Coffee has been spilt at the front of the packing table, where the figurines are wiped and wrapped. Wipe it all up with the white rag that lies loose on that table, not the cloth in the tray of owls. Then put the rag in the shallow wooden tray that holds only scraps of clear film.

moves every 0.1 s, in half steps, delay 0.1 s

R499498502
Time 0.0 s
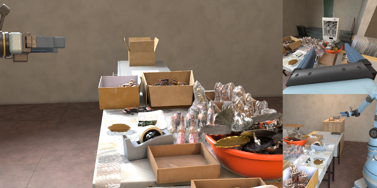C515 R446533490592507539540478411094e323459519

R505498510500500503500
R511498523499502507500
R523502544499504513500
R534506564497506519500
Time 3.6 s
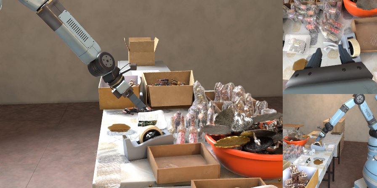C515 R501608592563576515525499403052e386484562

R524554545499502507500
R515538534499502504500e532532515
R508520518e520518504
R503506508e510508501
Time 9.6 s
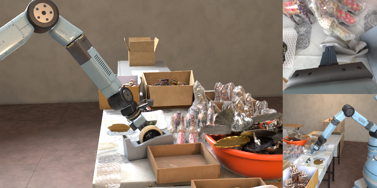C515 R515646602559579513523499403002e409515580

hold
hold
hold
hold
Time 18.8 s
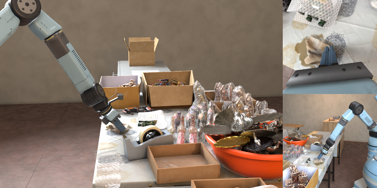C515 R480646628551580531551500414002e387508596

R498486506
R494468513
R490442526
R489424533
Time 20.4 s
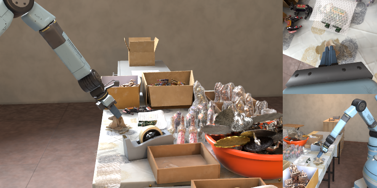C515 R475636642551581530551500414002e382501593

R499554502
R500538500
R500518500
hold
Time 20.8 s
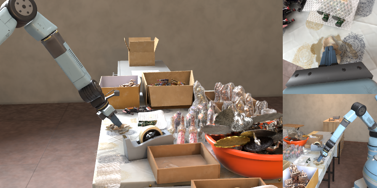C515 R475646643551580531551500414002e381510603

hold
hold
R511508491
R523508486
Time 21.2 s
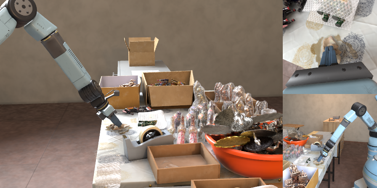C515 R475646643551580531551500414002e381510603

R532506494
R530506511
R520506526
R502506534
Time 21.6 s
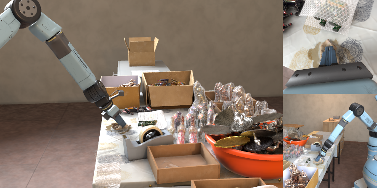C515 R480646643551580530551500414002e386511600

R487506533
R471506527
R463506515
R462506501
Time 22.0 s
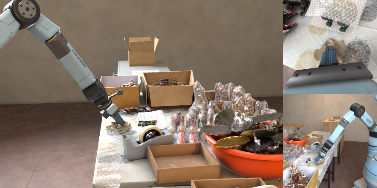C515 R477646648551580530551500414002e384512602

R465506485
R470506474
R482504466
R493504462
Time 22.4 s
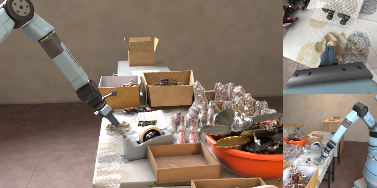C515 R471646645552580531551500414002e377511606

R509504460
R519504463
R529504473
R534504482
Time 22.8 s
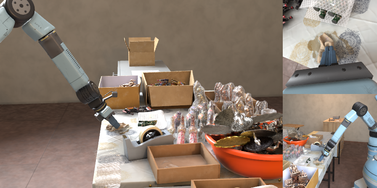C515 R473646638551580531551500414002e378510604

R539504492
R538504502
R535504515
R531504522
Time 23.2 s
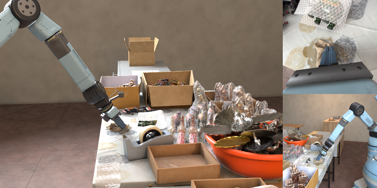C515 R481646637551580531551500414002e385510600

R525504532
R516504536
R505504539
R497504543
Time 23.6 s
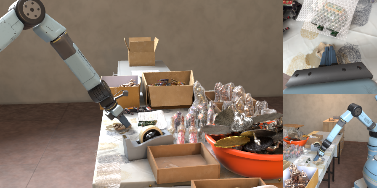C515 R485646643551581530551500414002e391512597

R486504541
R478504537
R469504532
R466504523
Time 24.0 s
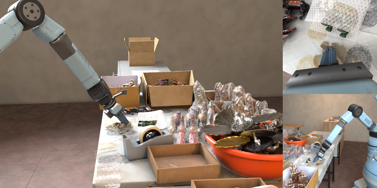C515 R482646650551580530551499414002e389514600

R460504515
R458504506
R457504497
R460504488
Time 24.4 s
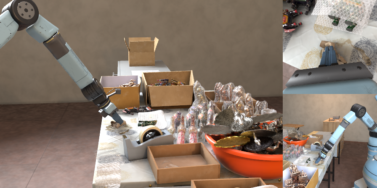C515 R475646653552580530551500414002e381513605

R463504481
R467504474
R474504466
R481504462
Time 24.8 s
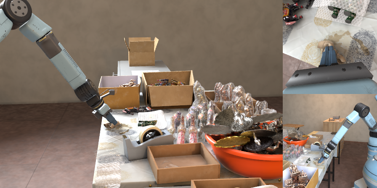C515 R468646649552580531551500414002e374512609

R490504460e501492493
R497504458e509492489
R506504457e515496489
R512506460e519498487
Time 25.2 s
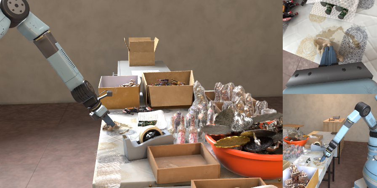C515 R467646641551580531551500414002e372510608

R520506462
R526504467
R532504472
R537504479
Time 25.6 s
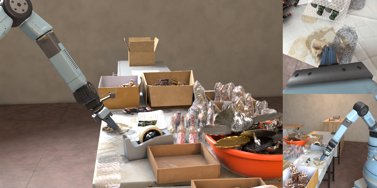C515 R471646634551580531551500414002e376509605

R539504486
R539504492
R525504496
hold
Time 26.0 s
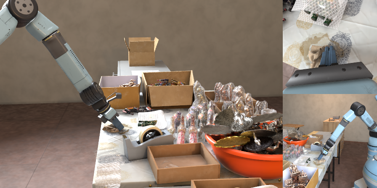C515 R478646632551580531551500414002e383509601

R504504498
hold
hold
R502488504
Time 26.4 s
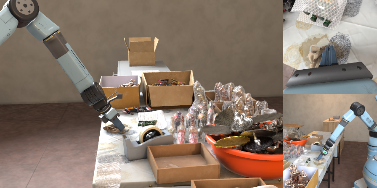C515 R478646632551580531551500414002e384509600

R498468511
R491440522
R486420528
R484406534
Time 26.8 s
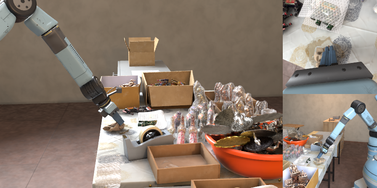C515 R477638635551580530551500414002e383505596

R483404538
R480418544
R478442547
R476478551
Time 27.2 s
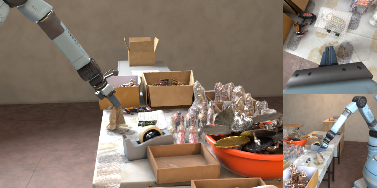C515 R473620644551580530551500414002e382492582

R478510550
R480540541
R486556528
R491568516
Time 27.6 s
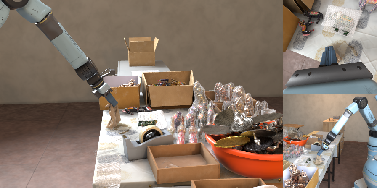C515 R469624653551581530551500414002e380494587

R498570506
R500570500
R500568500
R500554500
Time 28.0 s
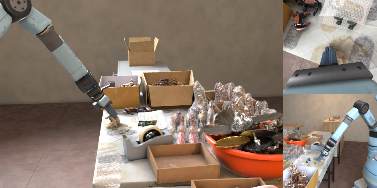C515 R469640654551581530551500414002e376505602

R500538500
R500518500
hold
R500508500
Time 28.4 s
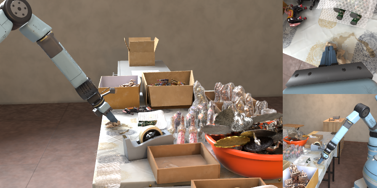C515 R469646654551580531551500414002e373513610

hold
hold
R509508511
R521508521
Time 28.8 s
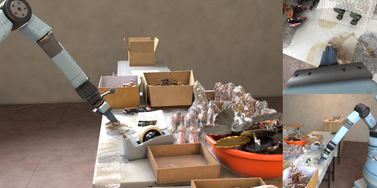C515 R469646654551580530551500414002e373513610

R532508515
R535506499
R529504483
R517504472
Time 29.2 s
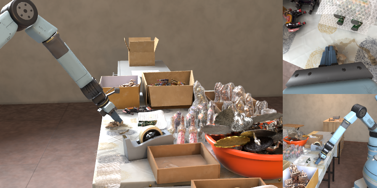C515 R475646656551580530551500414002e380514607

R498504469
R480504474
R470504489
R465504507
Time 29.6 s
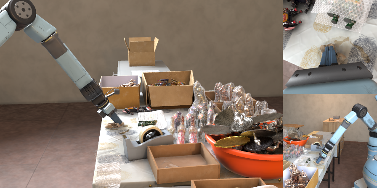C515 R473646651551580531551500414002e378513607

R470504522
R479504533
R494504540
R507504541
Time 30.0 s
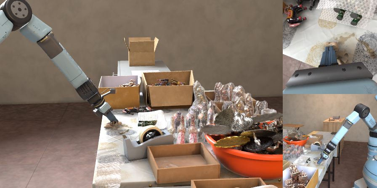C515 R469646656552580530551500414002e373513610

R520504531
R530504524
R536504510
R538504496
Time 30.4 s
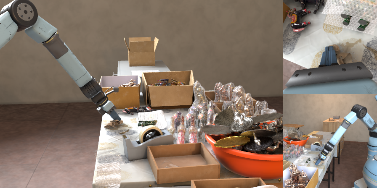C515 R473646662551580530551500414002e379515608

R537504485
R531504474
R520504465
R510504461
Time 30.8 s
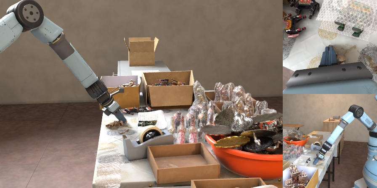C515 R480646658551580531551500414002e387515603

R493504462
R481504467
R470504479
R466504494
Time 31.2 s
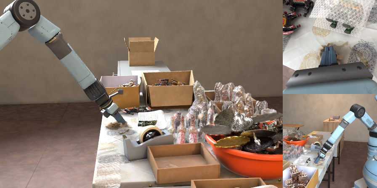C515 R478646652551580531551500414002e383514605

R467504513
R478504528
R494504534
R509504535
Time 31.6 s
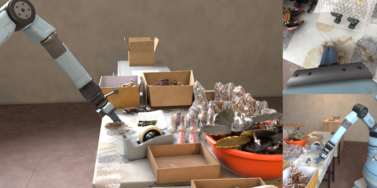C515 R473646655552580530551500414002e377514608

R523504528
R533504521
R539504505
R539504492
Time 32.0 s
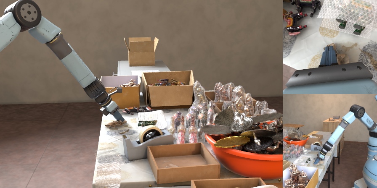C515 R478646660551580530551500414002e384515605

R537504479
R529504470
R516504464
R504504459
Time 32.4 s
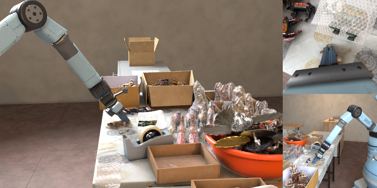C515 R484646656551580531551500414002e391515600

R490504462
R477504469
R468504485e467494519
R465504501e471496517
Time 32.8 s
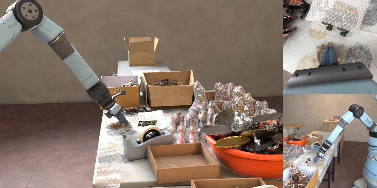C515 R481646649551580531551500414002e387514602

R471504517
R481504531
R501504535
R515504534
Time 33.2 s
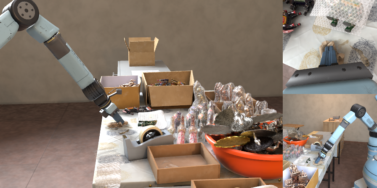C515 R477646653551580530551500414002e382514605

R529504525
R532504515
R524504506
hold
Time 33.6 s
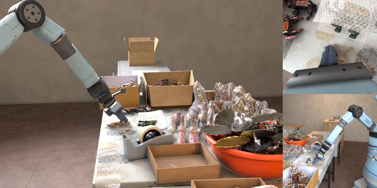C515 R482646657551580530551500414002e389515602

R504504501
hold
hold
R516504490
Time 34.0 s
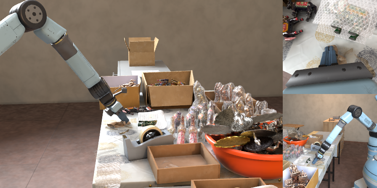C515 R482646658551580530551500414002e390515600

R530504481
R534504471
R525504466
R517504459
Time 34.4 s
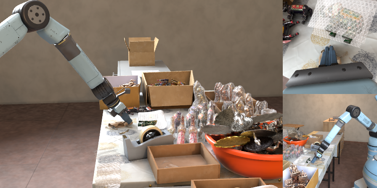C515 R487646654551580531551500414002e394516597

R507504456
R492504458
R482504463
R470504476
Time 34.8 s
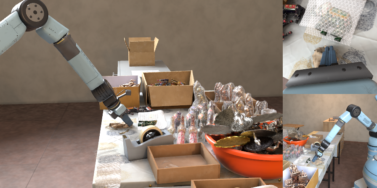C515 R487646646551580531551500414002e393514597

R467504492
R475504513
R490504526
R512504526
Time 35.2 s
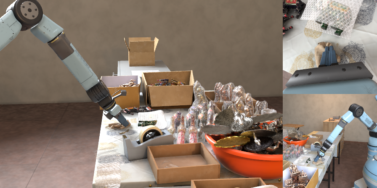C515 R483646646552580531551500414002e387513601

R528504517
R538504499
R537504485
R529504473
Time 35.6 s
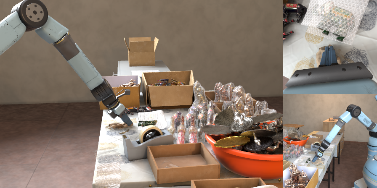C515 R488646648551580530551500414002e393514597

R519504463
R509504457
R499504456
R485504463
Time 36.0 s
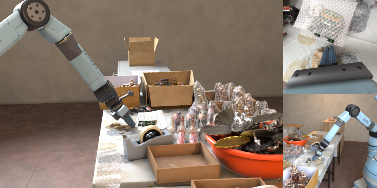C515 R491646641551580531551500414002e396514594

R472504468
R465504482
R463504497
R476504516
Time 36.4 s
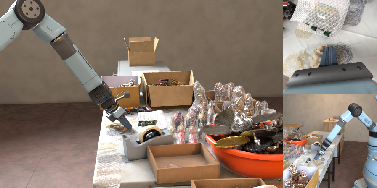C515 R486646636552580531551500414002e390512598

R493504526
R516504522
R529504509
R533504489
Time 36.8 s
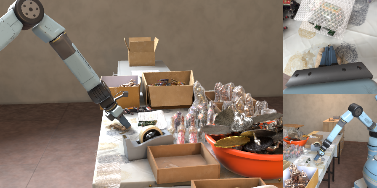C515 R486646640551580530551500414002e389512599

R531504477
R522504463
R507504458
R494504458
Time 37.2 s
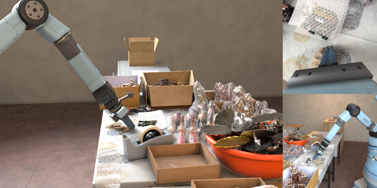C515 R490646635551580531551500414002e395512594

R483504461
R472504468
R465504480
R460504494
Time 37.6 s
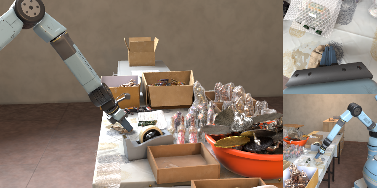C515 R487646628551580531551500414002e391511596

R462504507
R477504523
R496504529
R515504519
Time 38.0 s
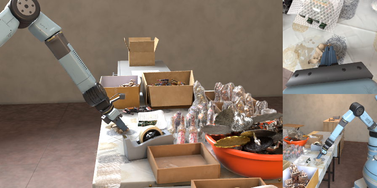C515 R482646631552580530551500414002e385510600

R528504501
R530504481
R522504466
R509504460
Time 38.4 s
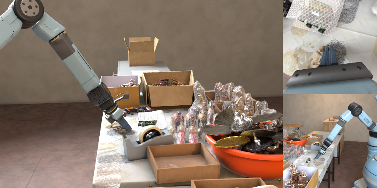C515 R486646630551580531551500414002e390511597

R496504459
R483504461
R477504466
R480504480
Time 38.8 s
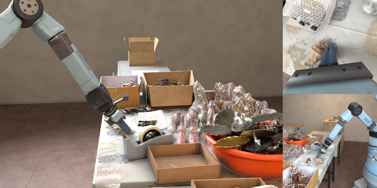C515 R485646622551580531551500414002e390510596

R491504489
hold
hold
hold
